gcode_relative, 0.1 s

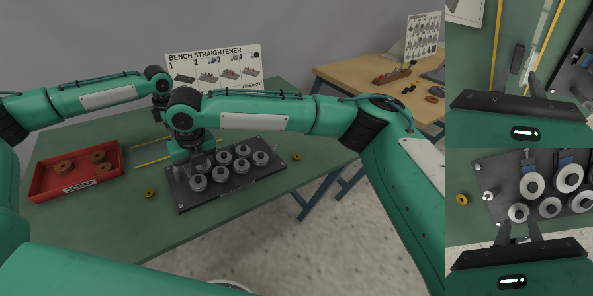R 426 150 108, 0 0 -100, 59 -81 0, 34. L 600 301 71, -1 0 -100, -75 -66 1, 40. Camera 135 18 527, 68 13 -72, 19 -98 0

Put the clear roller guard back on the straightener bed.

T2 G91 G1 X1.1 Y-0.4 Z-0.3 A0.0 B0.0 C-0.7 S40.3
